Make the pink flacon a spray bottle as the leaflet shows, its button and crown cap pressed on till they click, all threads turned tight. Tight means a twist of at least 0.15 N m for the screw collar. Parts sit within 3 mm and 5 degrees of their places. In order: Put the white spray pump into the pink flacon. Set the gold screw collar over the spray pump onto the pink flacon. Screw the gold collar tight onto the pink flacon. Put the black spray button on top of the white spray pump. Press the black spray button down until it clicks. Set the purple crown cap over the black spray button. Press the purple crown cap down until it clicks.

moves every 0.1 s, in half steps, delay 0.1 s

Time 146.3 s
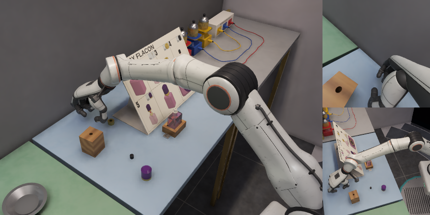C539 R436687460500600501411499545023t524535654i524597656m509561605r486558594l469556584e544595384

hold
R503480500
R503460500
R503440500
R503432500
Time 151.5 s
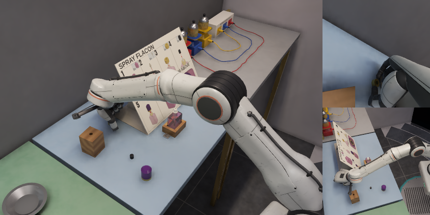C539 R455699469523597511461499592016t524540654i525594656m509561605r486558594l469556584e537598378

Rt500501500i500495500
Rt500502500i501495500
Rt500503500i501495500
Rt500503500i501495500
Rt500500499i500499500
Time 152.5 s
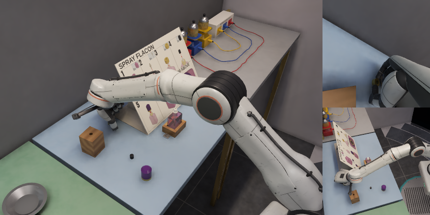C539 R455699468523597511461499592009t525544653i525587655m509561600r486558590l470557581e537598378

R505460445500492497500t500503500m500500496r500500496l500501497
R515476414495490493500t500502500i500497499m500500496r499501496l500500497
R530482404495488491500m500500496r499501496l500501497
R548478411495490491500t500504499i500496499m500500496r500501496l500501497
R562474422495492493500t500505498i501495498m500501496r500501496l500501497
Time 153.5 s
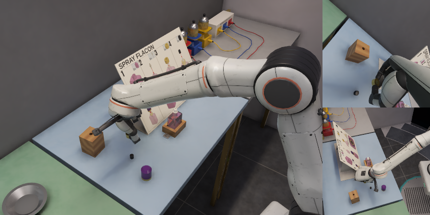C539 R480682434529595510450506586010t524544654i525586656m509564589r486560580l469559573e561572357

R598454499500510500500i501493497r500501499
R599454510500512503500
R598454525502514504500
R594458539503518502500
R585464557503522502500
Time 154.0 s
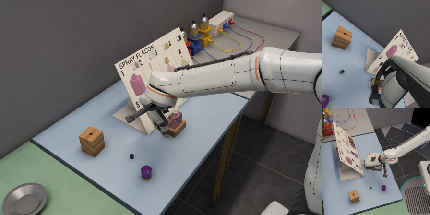C539 R506670436526596510459502591010t525544654i525586656m509564589r486561580l469559572e582564348

R572472573503522502500
R555486588503520502500
R534500591503518500500
R514510578503514500500
R502516555501508498500
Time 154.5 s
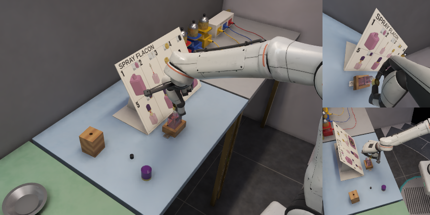C539 R520666456524597506475500597010t525544654i525586656m509564589r486561580l469559572e584564350

R499510527
R500502510
Rt500506498i501494498
R503498500503500500500t500504499i501496499
R501498498503500500500t500503499m500500501r500500501l501500501
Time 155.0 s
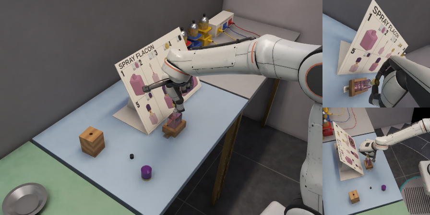C539 R520668462525597506478500597010t525544654i525586656m509564589r486561580l469559572e580565356

Rm500500502
Rm500500503r500499502l501499502
hold
R502502501
R502508501
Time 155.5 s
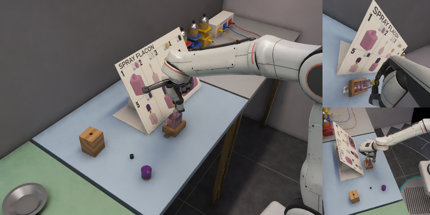C539 R520668462525597507478499597010t524544654i525587657m509564592r486560582l469558574e580565355

R502516501
R503522500
R503522500
R501520498
R500516500
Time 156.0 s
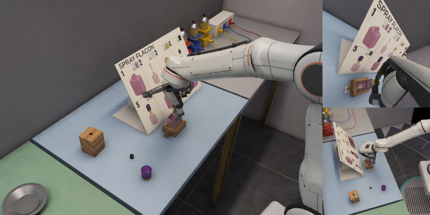C539 R520674462525596507478499597010t524544654i525587657m509564592r486560582l469558574e579566357

R501512498
R503510500
R503510500
R501508498
R501508498
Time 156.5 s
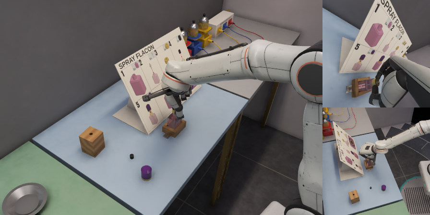C539 R520677462525597507478499597010t524544654i525587657m509564592r486560582l469558574e578566358

Rt501504500i500495498l501501500
Rt502505499i501494497m500500499r500501498l500501499
Rt502506499m500500498
Rt502507499i501493497l500501499
Ri501492497m500500498
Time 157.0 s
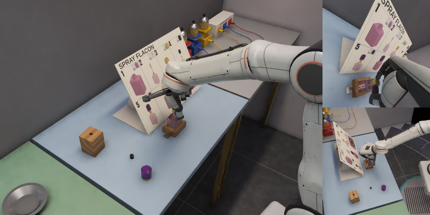C539 R520677462525597507477499597010t524544654i525586656m509564591r486561581l469559573e578566359

R502500497r499501499l501500499
R502490497
R501488498t502507498
Rt501507498i501494498r500500499
Rt501504498i501496498
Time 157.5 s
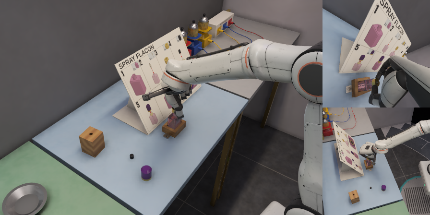C539 R520676462525597507478499597010t525544655i525586656m509564589r485561580l469559572e578566358

Rt500504499i500497499m500500501r500500501l500500501
Rm500500502r500499502l501499502
R501496498504500498500t500504499m500500503
R502494497508500496500
R501496496508500496500
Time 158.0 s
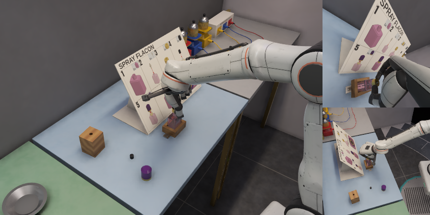C539 R520675462526596509478497597010t525543655i525586657m509564591r486560581l469558574e578566358

R501502498
R503508500
R503510500
R501508498
R501508498
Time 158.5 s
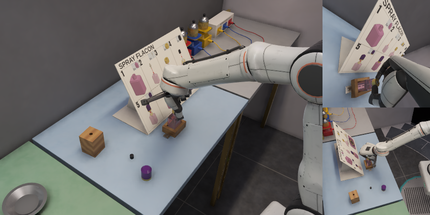C539 R520677462527596511478495597010t525543655i525587657m509564592r486560582l469558574e577566358

Ri501495498
R503502500i501496498
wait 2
Rt500503499i500497499
Rt500501500i500499500
Rt500499500i500501500
Rt500499500i500501500
Rt500498500i500502500
Rt500497500i500503500
Rt500496500i500504500
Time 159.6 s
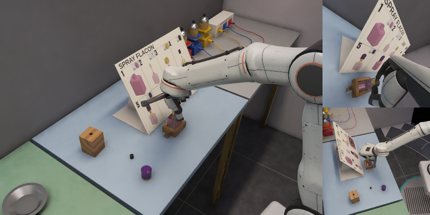C539 R520678462527596511478495597013t525541655i525588657m509564592r486560582l469558574e577566358

Rt500498500i499504500m500499503r500499502l500499502
Rt500500499m500499507r500497505l500498505
Rt500501500m500500508r500496505
Rm500500508r500497505
R500498500498500506500t500501500m500499506r500498504l501500502
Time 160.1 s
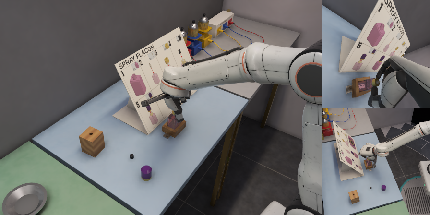C539 R520678462527596511478495597017t525539655i524593657m509563599r486556587l469556579e577566358

R503498500496500512500m500499504r500500503l501500502
R506498499493500518500r500500503l501500502
R504500498491500524500m500500502l501500502
R503498500492500527500r500501502l500500502
R504498501491500524500r500501502l500500503
